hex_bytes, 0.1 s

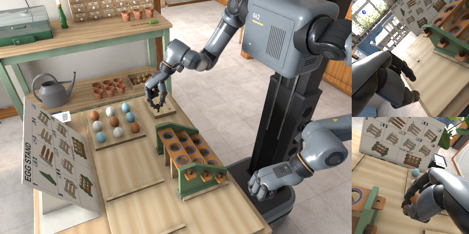R -86 621 840, 10 97 -21, -99 7 -14, 2, tips 16 34 123, 25 59 125, 6 45 63, -14 43 56. L 231 658 446, -13 99 -3, 98 13 14, 10, tips 17 -27 123, 25 -64 125, 6 -44 75, -13 -40 66. Base. Camera 812, -1 63 77, 100 2 0

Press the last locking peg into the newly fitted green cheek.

8A87E78297F582380BFEA800800800800800800800800800800800800800800800800800800E5E800800800800800800800800800800800800800800800
